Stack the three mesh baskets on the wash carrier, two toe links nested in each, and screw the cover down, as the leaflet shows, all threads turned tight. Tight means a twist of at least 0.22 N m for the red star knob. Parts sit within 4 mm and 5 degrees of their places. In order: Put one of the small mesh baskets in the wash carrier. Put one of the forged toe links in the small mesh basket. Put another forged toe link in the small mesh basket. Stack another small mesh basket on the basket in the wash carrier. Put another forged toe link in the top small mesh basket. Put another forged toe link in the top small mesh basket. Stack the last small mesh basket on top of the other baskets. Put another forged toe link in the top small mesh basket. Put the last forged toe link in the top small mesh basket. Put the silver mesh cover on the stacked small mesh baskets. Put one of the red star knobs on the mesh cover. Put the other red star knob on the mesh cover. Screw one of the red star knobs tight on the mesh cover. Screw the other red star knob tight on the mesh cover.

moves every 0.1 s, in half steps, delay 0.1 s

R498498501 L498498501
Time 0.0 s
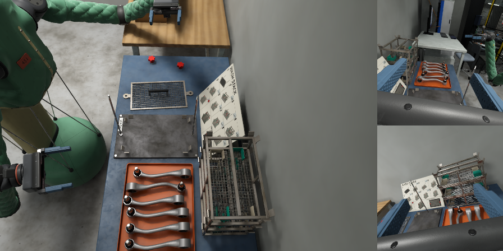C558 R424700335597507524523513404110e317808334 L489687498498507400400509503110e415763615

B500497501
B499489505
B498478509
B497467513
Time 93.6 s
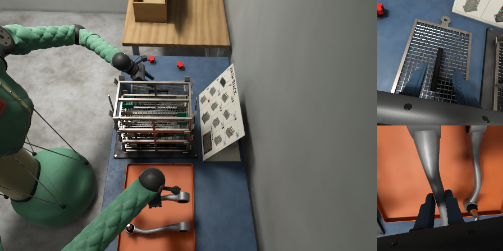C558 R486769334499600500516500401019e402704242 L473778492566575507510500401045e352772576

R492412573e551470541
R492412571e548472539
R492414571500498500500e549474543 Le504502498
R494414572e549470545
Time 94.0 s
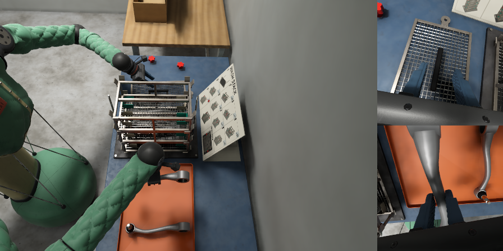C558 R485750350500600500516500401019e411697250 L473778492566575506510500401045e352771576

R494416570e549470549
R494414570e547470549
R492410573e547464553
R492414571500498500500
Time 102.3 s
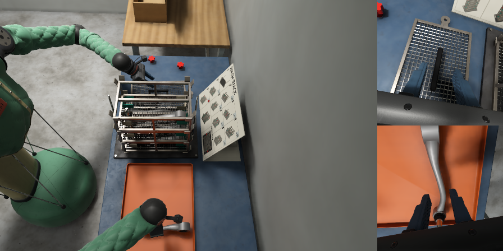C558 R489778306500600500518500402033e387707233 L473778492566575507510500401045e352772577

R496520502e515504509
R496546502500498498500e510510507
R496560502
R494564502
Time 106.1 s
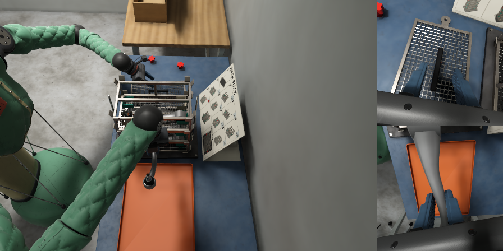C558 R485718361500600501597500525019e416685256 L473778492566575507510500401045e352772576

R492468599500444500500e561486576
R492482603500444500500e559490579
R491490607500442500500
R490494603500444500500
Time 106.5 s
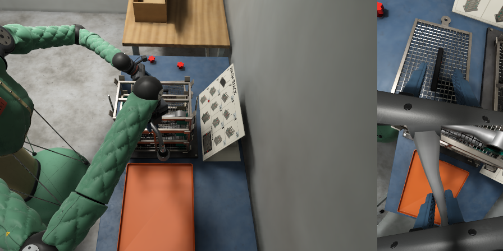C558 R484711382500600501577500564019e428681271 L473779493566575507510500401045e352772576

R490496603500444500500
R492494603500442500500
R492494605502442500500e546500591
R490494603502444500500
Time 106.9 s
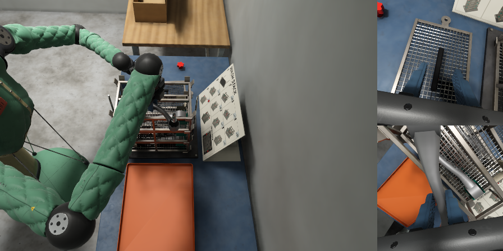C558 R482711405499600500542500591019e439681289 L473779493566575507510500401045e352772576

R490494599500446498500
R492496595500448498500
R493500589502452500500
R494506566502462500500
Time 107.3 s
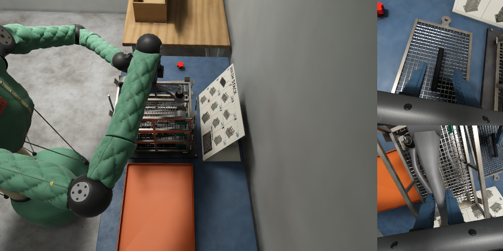C558 R481711427499600500501500600019e447681308 L473779493566575506510499401045e352772576

R495510542500474498500
R495504516
R496498502500498500500
hold
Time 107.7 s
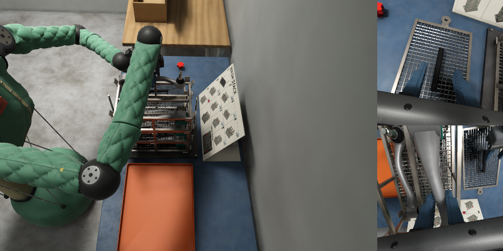C558 R480713438500600500481500598019e449682318 L473779493566575506510499401045e352772576

hold
hold
hold
R498494496
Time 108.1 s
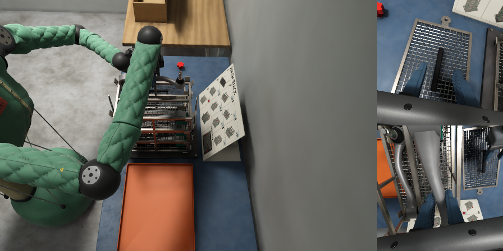C558 R480713438499600500481500598019e450682318 L473778493566575506510499401045e352772576

R498494492
hold
hold
hold
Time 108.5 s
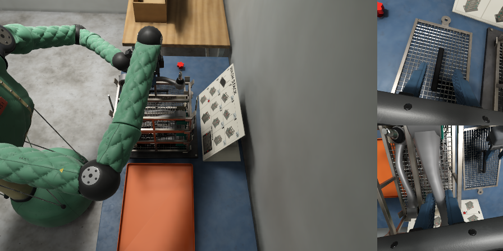C558 R480713438499600500481500598019e449682318 L473778493566575506510499401045e352772576

R498518500502500498500
R500540500502500496500
R500560498500502496500
R500566498 L500500498
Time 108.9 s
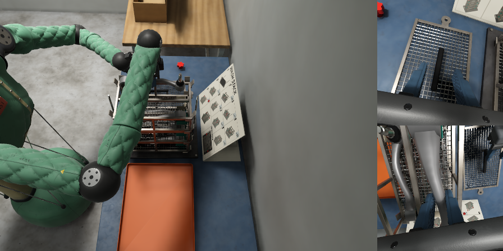C558 R480718438501600501481500598019e450685317 L472779493566575506510499401045e352772576

R498574498e504542504 L506516498
R498566498e502536500 L512534499
R496554498 L518548499
R498536498 L520554499
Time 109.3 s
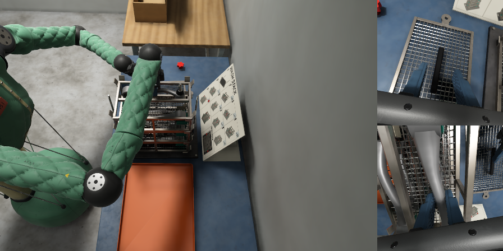C558 R480736438501600500482500598019e450694316 L475784493566575507510500401045e352775575

R498528498 L518552499
R498526498 L514544499502502500500
R498524498 L512536499
R498520498 L510528499500500500500
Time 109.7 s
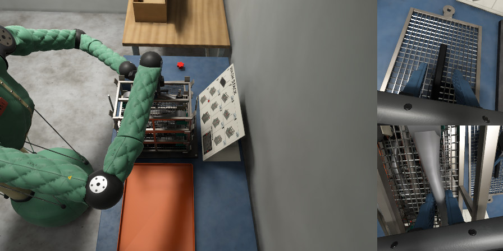C558 R480743438501600500482500598019e450697315 L478794493566575506510500400045e351778573

R498508498 L504514500
hold
hold
L500496498500500500460
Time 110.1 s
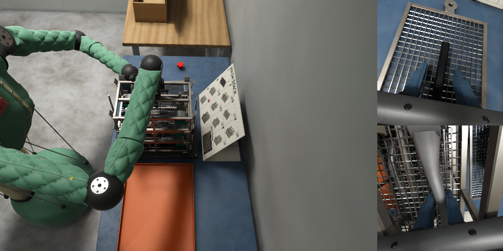C558 R480746438501600500482500598019e450698315 L480799493566575506510500400045e351780572

L500496498500500500460
R498496498 L498496498500500500460
L498496498500500500478
hold
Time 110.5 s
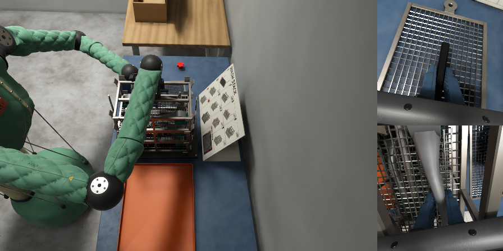C558 R480746438501600500482500598019e450698315 L480799493566575506510500400014e351780572

hold
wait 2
R498496498502500500510
R498496498502500500508
hold
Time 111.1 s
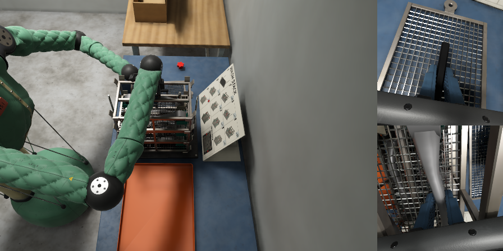C558 R480746438501600501482499598019e450699315 L480799493566575506510500400014e351780572

hold
R498484498 L498482498
R498460496 L498460498
R498430496 L498432498e522478503
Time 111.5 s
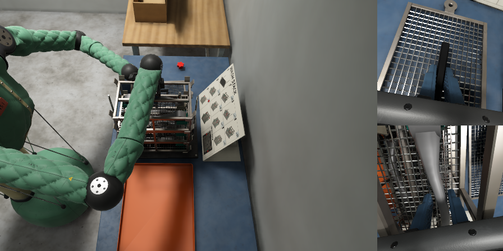C558 R480743438501600501482499598027e450697315 L480796493566575506510500400014e352779572

R498406496 L498406496
R496394492500506500533 L498394496
R495392482502516504500 L498390494
R492412468507532510500 L500390494502502498500
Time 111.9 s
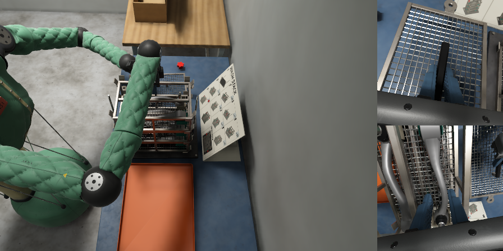C558 R480725437501600501485499599027e450689315 L480779493565575506510500400014e356774573

R491446454509548515500 L500390494
R489476445511556517500 L500390492500502498500
R488484443511560517500 L500390492
R488486443511560517500e478514439 L498390492
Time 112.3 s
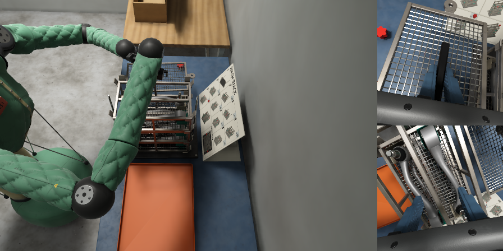C558 R478714428492599510521492597060e447686306 L480756492566575505508500400014e365767573

R491484444511560519500e476514439 L498390494
R491484444513560519500e472518434 L498388496500502498500
R491486446513560517500 L498390494
R491486446511558517500 L498392492
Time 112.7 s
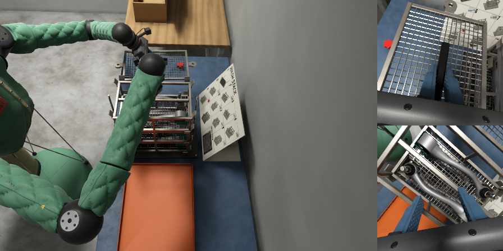C558 R477712416486596524563490577060e440688291 L480733491566575505507500400014e376759572

R493486446511560519500 L499390488
R495486444511560517500 L500398474500502498500e563452476
R495486444513560517500 L499408450e565432482
R495484448515556511500 L499434426500502500500e563420484
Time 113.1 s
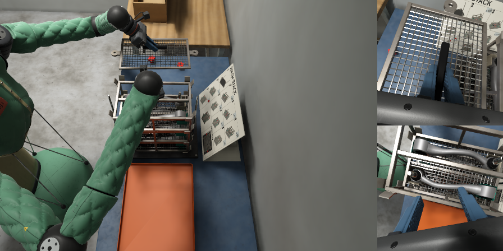C558 R476709403488591540594497535060e429691271 L480710485566575504506500400014e392744568

R497486452514550503500 L500460410e557420484
R499486456514546495500 L500480400500502498500e553416481
R501488458514546493500 L500490396e551412479
R501486458516548493500 L500494396500504500500e558432458
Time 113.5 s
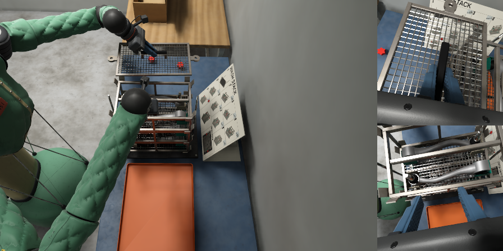C558 R476707393506586550600494498060e418692257 L481705464567575504506500400014e404725564

R501486458516546493500 L500496396e559448448
R501486456513546491500 L499498394e560454440
R501486456513548491500 L500494396500502498500e556450440
R501486456515548491500 L498498400e552454439
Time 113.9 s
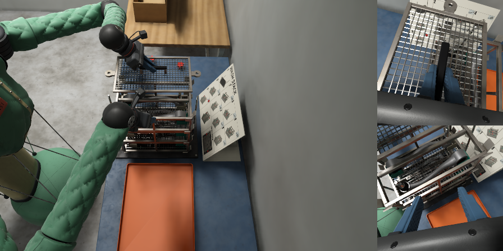C558 R477705385526580553594491467060e409692248 L482706444566575503505500400014e413716555

R499486456514546493500 L498500410e548474435
R499486456514546493500 L500510428498502500500e538496440
R501486456513546491500 L499520454
R501486456513546491500 L497516480
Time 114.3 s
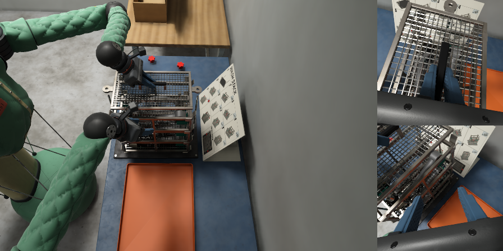C558 R478702374549573549576492436060e398692240 L482708426566575502504500400014e424709542

R499486456514546493500 L496508496
R497486456514546493500
R497488454514544493500e479502489
R498488462512536493500e486498493
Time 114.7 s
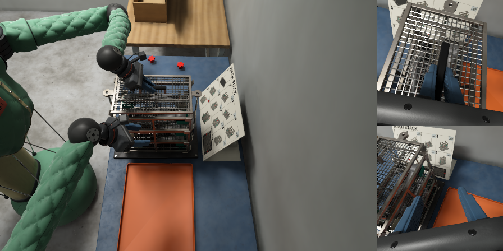C558 R478700364567565536549497413060e390693234 L482710424566575502503500400014e425710540

R498490470508528496500
R499492484504518498500
R500496494
R498496502
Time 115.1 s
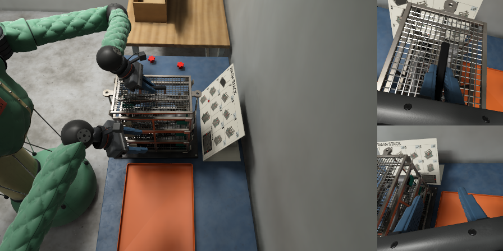C558 R479699358574561526533501406060e387692232 L482710424566575502503500400014e425710540

hold
hold
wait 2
R496496506 L494494504
L494494506
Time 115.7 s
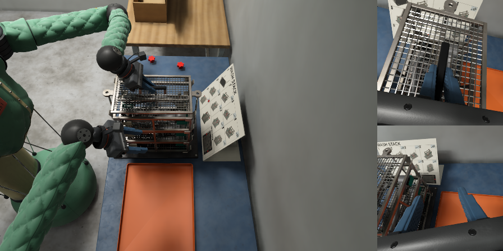C558 R478699358574561526533500406060e387692232 L482710424566575502503500400014e425710540

hold
hold
hold
L498502500
L500508500
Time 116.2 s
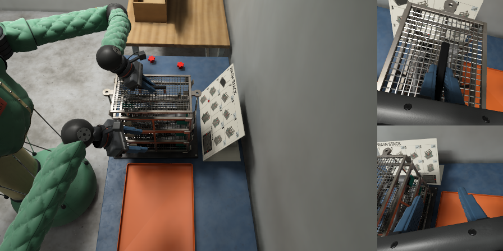C558 R478699359574561526533500406060e387692233 L482710425566575502503500400014e424710541

L500512502502502498500
L498512502
L496512502500500500500
L496510502
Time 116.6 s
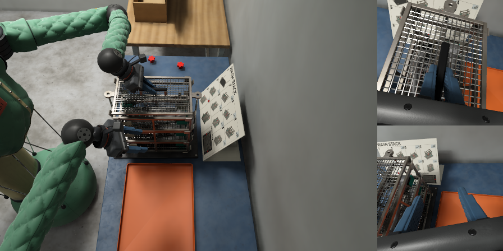C558 R478699359574562526533500406060e387692233 L482714425567575502503501400014e424713541

L496512502
L496512500
L498512500
L498512502
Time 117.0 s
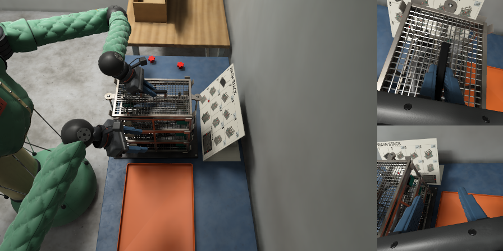C558 R478699359574561526533500406060e387692233 L482717425566575502503500400014e423714541

L496506502
hold
hold
hold
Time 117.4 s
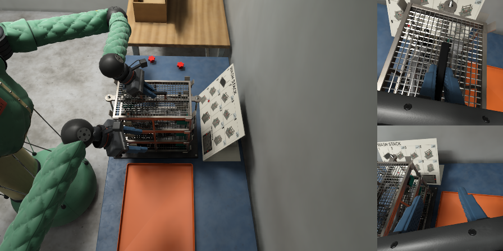C558 R478699359574561526533500406060e387692233 L482719425566575502503500400014e423715542

L498500502500500500522
hold
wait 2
L498496502
hold
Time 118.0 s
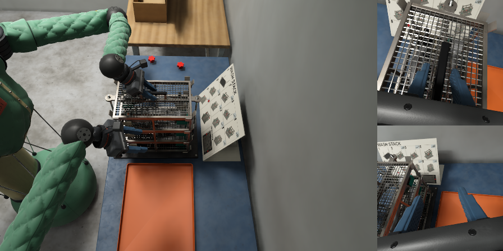C558 R478699359574562526533500406060e387692233 L482720425566575502503500400036e423716542

L496482502
L496460502
L501444518500500498524
L505438544500498498500
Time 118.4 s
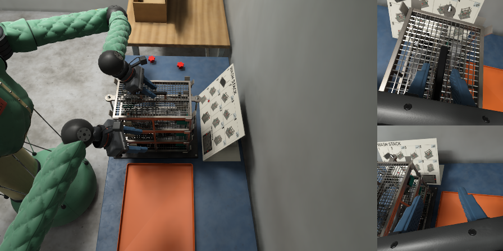C558 R478699359574561526533500406060e387692233 L482714425567575502503500400036e424714541

L510458571500496498500
L514494591500494496500
L516522599500494496500
L516530601500492496500
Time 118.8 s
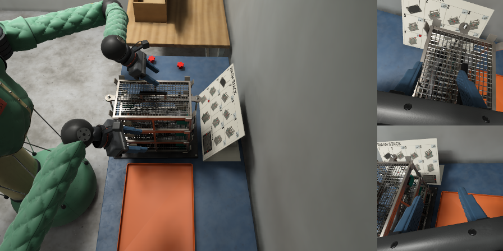C558 R478699359574561526533500406060e387692233 L485709441568573504506500400060e417711551

L516534599500492496500e438520570
L516536601500494496500
L514538599500494496500
L512544597502492496500
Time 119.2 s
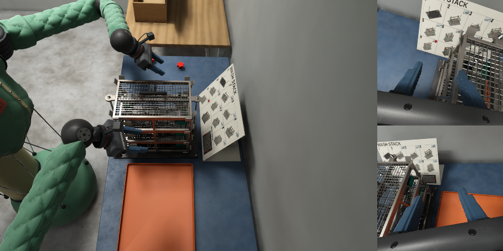C558 R478699359574561526533500406060e387693233 L489717463570571507511500401060e403715566

L514548591502492496500
R498498502 L514558589500494496500
L513562587500494496500
L513562583502494496500e446522533
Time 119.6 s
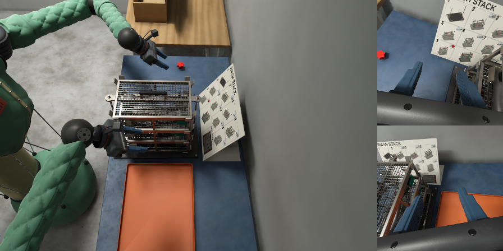C558 R478699359574561526533500406060e387693233 L492729482571569511516500401060e389720578

L513564579502492496500e450516531
L511568581500492496500
L511564579500494496500
L511564579502494496500
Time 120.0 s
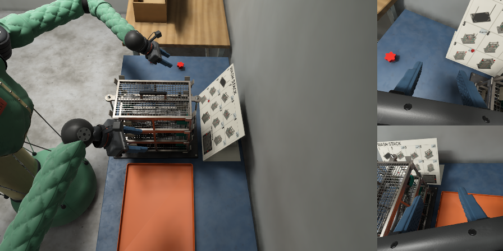C558 R478699359574561526533500406060e387693233 L495744500572568516521500402060e376724586

L511566581502494496500
L513566579502494496500
L513564579502492496500e471510512
L511566577500492496500
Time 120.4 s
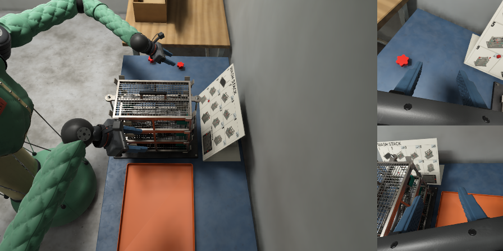C558 R478699359574561526533500406060e387693233 L499759517573565520526500403060e365727590

L511564579500494496500
L511566579502494496500
L511562575502494496500
L510558571500494496500
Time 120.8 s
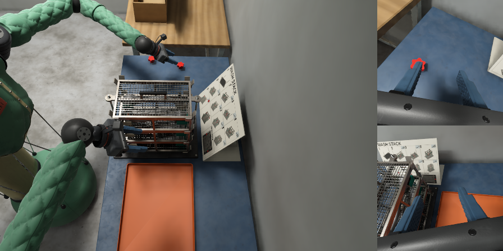C558 R478699359574561526533500406060e387693233 L501774535574563524531500405060e358729593

L508550562500494498500e492510500
L505536546502496498500
L504520528
hold
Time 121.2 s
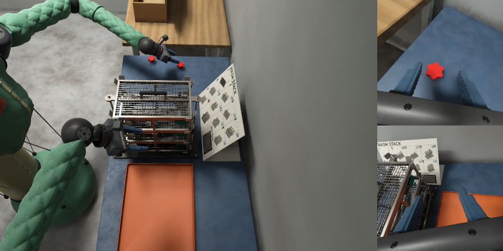C558 R478699359574562526533500406060e387693233 L503784547574562527534500406060e354731594

L498498502
hold
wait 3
L500496496
hold
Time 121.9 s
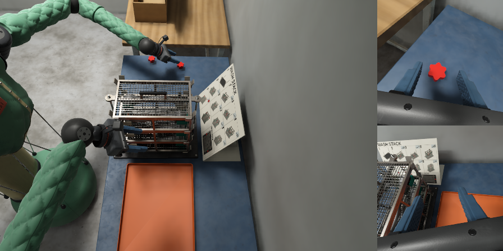C558 R478699359574562526533500406060e387693233 L503785547574562527534500406060e354731594

L500496498
hold
hold
L506514502500498500500
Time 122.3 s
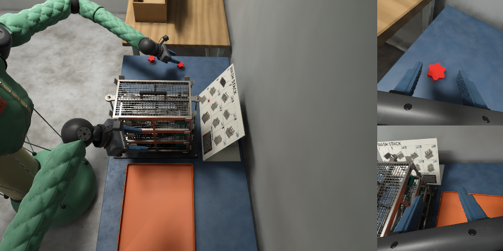C558 R478699359574562526533500406060e387693233 L504785547574562527534500406060e354732594

L514534505
L518546507
L519548509
L516542507
